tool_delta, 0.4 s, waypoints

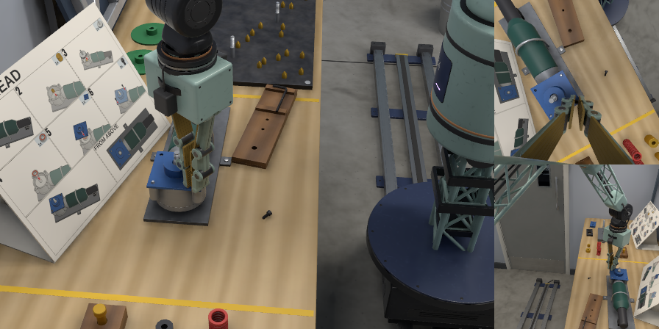R -87 786 870, 1 100 0, 73 0 -69, 8. Camera 889, 0 66 75, 100 0 0

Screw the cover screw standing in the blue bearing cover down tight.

R500499499501500487515
